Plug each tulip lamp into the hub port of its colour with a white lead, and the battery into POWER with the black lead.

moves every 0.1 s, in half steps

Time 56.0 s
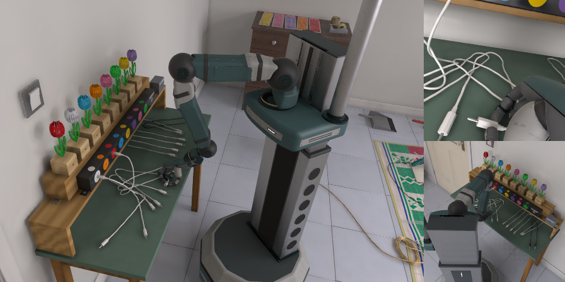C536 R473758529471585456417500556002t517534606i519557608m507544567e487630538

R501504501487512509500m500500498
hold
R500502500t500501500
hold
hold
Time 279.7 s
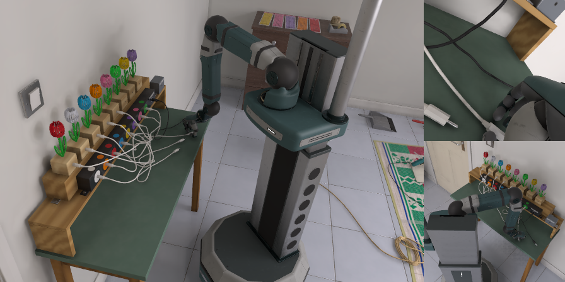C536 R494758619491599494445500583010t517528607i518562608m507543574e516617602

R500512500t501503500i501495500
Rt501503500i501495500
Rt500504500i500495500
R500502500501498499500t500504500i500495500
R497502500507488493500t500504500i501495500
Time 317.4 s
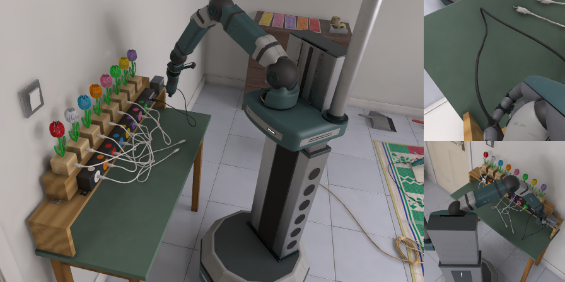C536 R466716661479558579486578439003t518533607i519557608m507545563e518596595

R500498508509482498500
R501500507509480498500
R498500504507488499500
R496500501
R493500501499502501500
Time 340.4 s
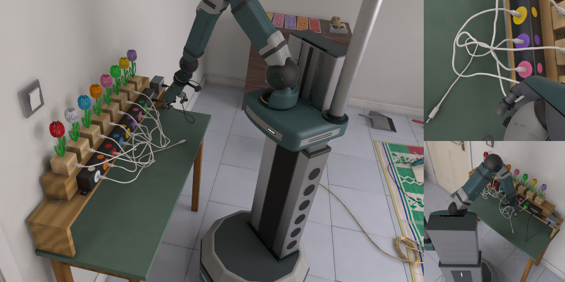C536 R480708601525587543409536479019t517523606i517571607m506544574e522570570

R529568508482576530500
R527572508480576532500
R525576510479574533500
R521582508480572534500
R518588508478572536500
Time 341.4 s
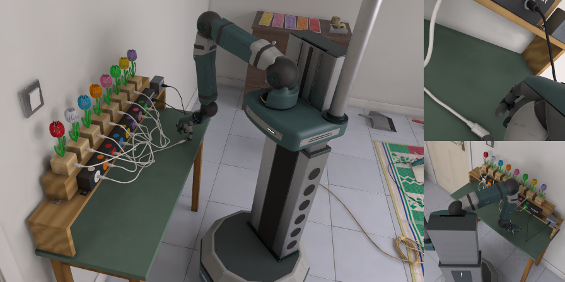C536 R487751603487599490439500579019t517523606i517571607m506544574e508612593

hold
hold
hold
hold
R492504497501496499500t500505500i501495500
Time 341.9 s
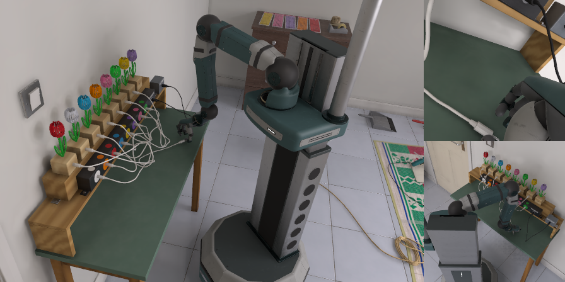C536 R487753603485598490440500580019t517523606i517571607m506544574e508614593

R483510494502490496500
R485516492502490496500i501495500
R489518494501494499500i500495500
R494520497t500501500i500495500
R499520499t500502500i500495500
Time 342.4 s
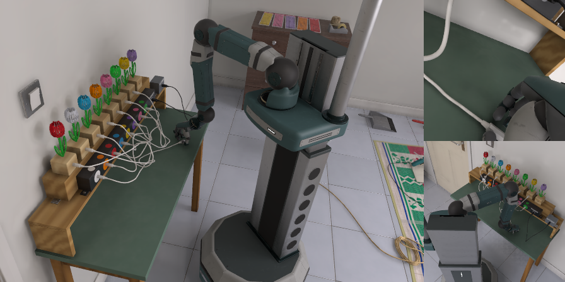C536 R484758602488599490436500577010t517528607i518563608m507544574e506618591

R500512500t500503500i500495500
Rt500504500i500495500
R500502500t500504500i500495500
R500502500501496499500t500504500i500495500
R497502500507486493500i500495500
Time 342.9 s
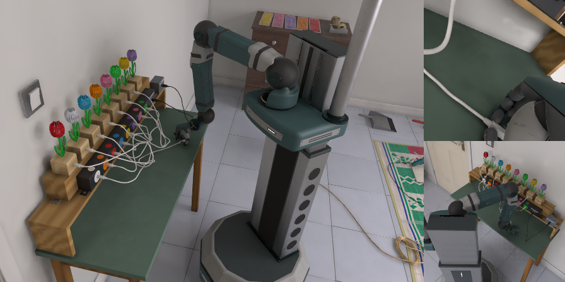C536 R484759602489599491434500575002t518533606i519556608m507544574e506619592

R497502500513474485500t500499499i500499499
R496502498524456478500t500501498i500498498m500500498
R497502497532444476500t500502498m500500497
R496500496538438476500t500504499i500498499m500500497
R497500494541438479500m500500497
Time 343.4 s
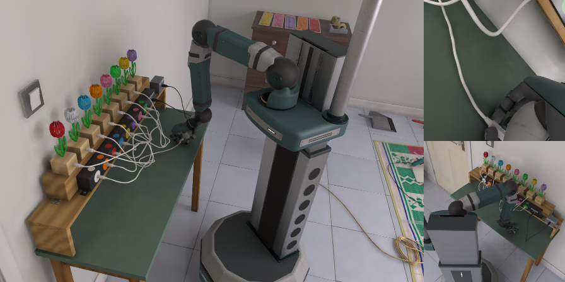C536 R483758602507598518407499537001t518534606i519556607m507544571e504618589

R499500496543442485500t500502500m500500497
R500502494547446490500m500500497
R500502494550450495500m500500497
R500502494550456498500
R502502496543466499500m500500497
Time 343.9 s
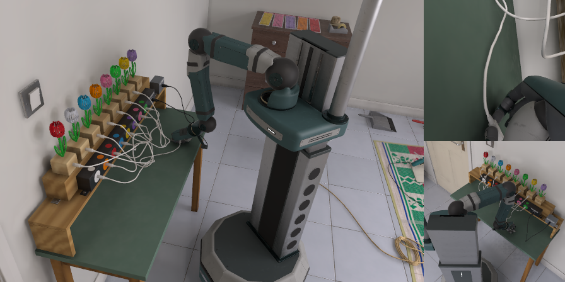C536 R483757603494580560400500491001t518534606i519556607m507544567e501625586

R503502497531478501500
R501502499518490502500
hold
hold
R501488501501500499500t501502498i501495498
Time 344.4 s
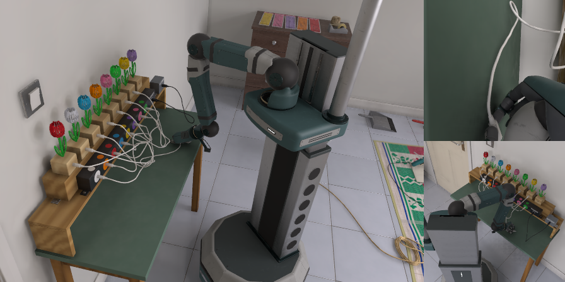C536 R483757603489573568401500483001t518534606i519556607m507544565e500630585

R503470503502498496500t501506497i502492496
R507440507505494487500m500501499
R511414512508488476500t500503498i501495498
R508398517511480468500m500501499
R505392523513474461500t500504498i500494497
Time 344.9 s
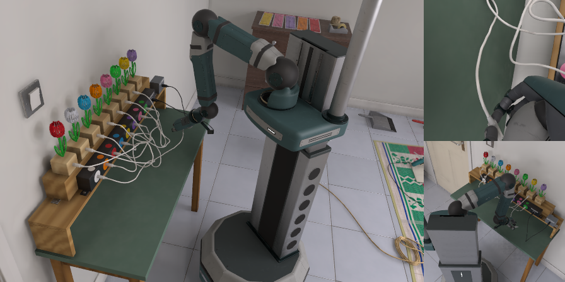C536 R484736606494569572406521472001t518535606i519556608m507545564e504607584

R497388527512470460500t500506497i501493496m500500499
R490388531510468458500t500507496i501492495
R479392533509464457500t500508496i501491495
R467396535508458458500t501509495i502490494
R449410536506452456500
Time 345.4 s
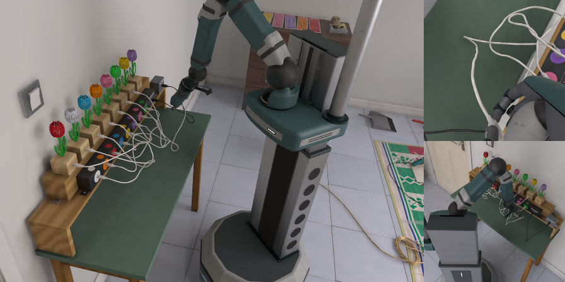C536 R479707614493564577437557447000t518535605i523555607m507545563e520574575

R429426538505448458500t501510495i501488494
R412448537502454466500
R399466535500460473500
R400482529499470482500
R408494524501478489500
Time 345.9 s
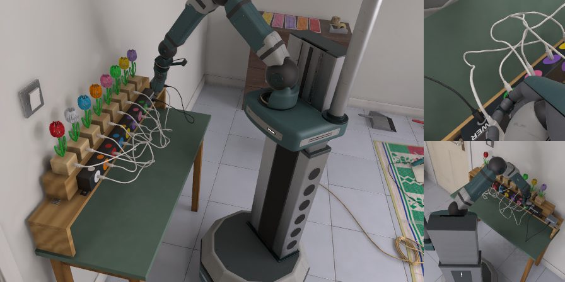C536 R453696623482566573477569432000t517535605i519555608m507545563e518574572

R431500517500486494500
R457500509500494497500
R481500503500498500500
hold
hold
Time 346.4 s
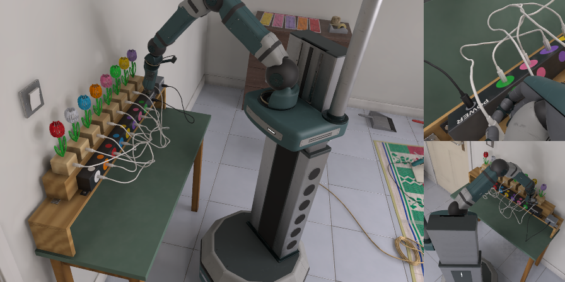C536 R445696624480566572482570431000t517535605i519555608m507545563e513580574

hold
hold
hold
hold
Rt503510496
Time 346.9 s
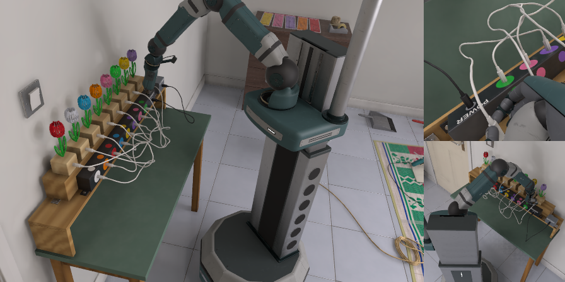C536 R445696624480566572481570431000t517535605i519555608m507545563e513580574

hold
hold
hold
hold
hold
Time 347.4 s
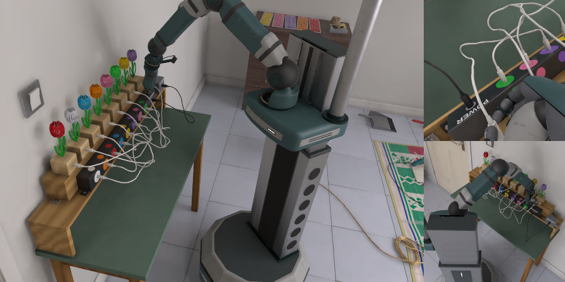C536 R445696624480566572481570431000t518535606i519555608m507545563e513580574

R496500498
R492502497500498500500
R490504498
R490502501
R489500502
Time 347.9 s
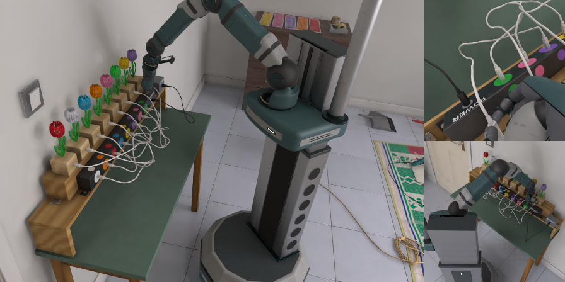C536 R443697624479566572482570431000t518535606i519555608m507545563e512581574

R489500502500498500500
R493500501499496496500
R496496504498494491500
R496494504496492490500
R496494504495492488500
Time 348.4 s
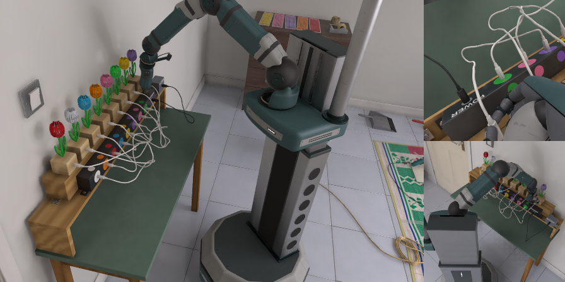C536 R441696625480569570490569429000t518535606i519555608m507545563e511584574

R496498504
R494500503
R494500503501500501500
hold
hold
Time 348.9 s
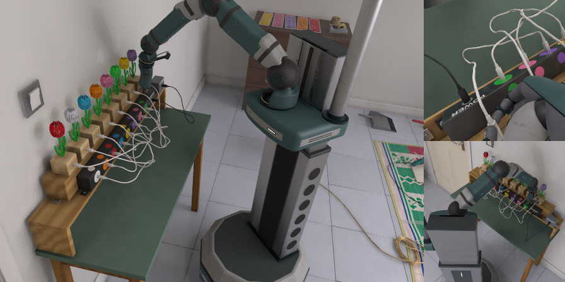C536 R441696625480570569492569428000t519535606i519555608m507545563e510585575

R497498503t501513493i503486490
Rt502522487i505479483m500500501
R493498504t503526482i506475478
R488498505t503526482
R481496506t503527482i506474478m500500499
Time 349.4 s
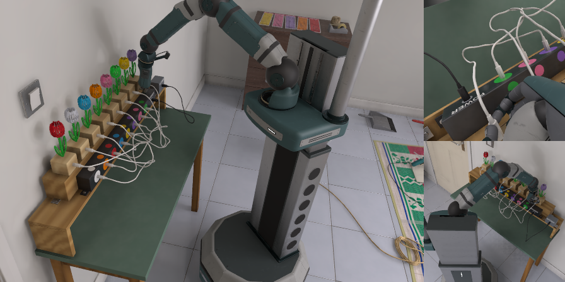C536 R440696626480570569492569428000t519536605i519555608m507545564e510585575

R478496506i506474477
R476494506501498501500
R471496507
R474496507
hold
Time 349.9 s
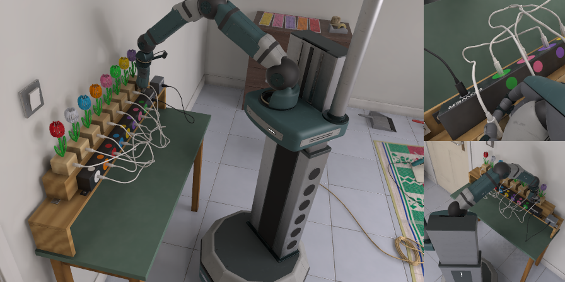C536 R438696626480570569493569428000t521537605i519555608m507545562e508588575

hold
hold
hold
R491494502
R499494501
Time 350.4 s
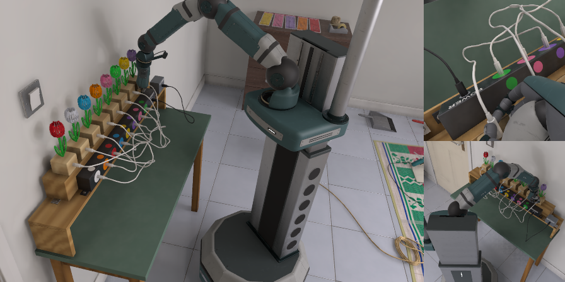C536 R438696626479569569493569428000t521537605i519555608m507545562e509587575

R501494501500502500500
R503494500
Rt502526481
R500496500
hold
hold
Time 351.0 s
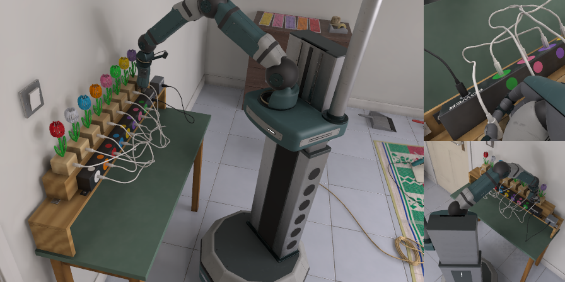C536 R438696626480570569493569428000t520537605i519555609m507545562e509586575

Rt501514491i503484490
Rt500499500i500499500
Rt500498500i500502500
Rt500496500i500503499
Rt499491500i499510498m500499503
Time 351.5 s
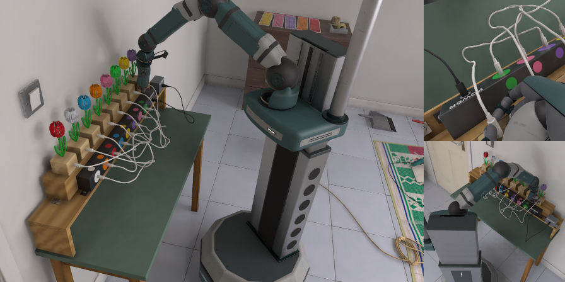C536 R438696626480569569492569428004t520534605i519560609m507545563e509586575

Rt497480504i497523497m500499507
Rt496482504i496525500m500499509
Rt497487502i498513502
Ri499502502m499500505
Rt499498500
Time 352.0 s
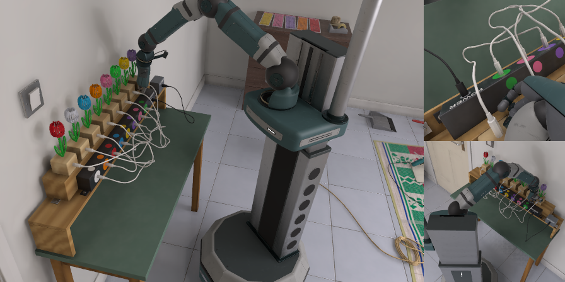C536 R438696626480570569492569428034t516513609i515582610m506543573e509586575

Ri500498501
Rm500500501
R506494497
R513482496500502500500
R533468492499506501500
R564460485499514501500
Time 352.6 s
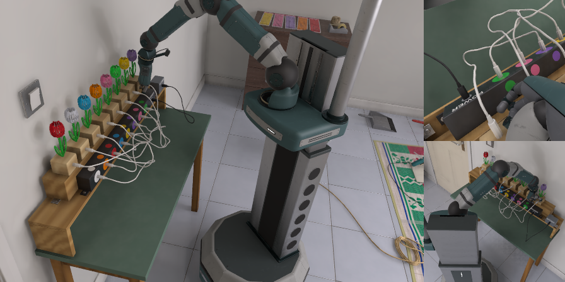C536 R442692625481570569491569428034t515513609i515580611m506543574e512582574

R592466479497522503500
R610482476497528503500
R617498474494530503500
R620504475494532503500
R617506474494532503500
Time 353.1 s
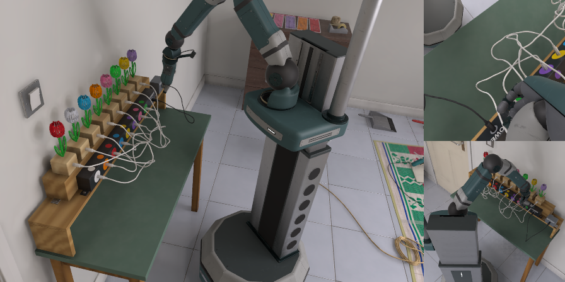C536 R472688619496572570471566431034t515513609i515580611m506543574e528565569

R610506476496530501500
R589504482496524501500
R557502489499516501500
R531502496499510501500
R513502499
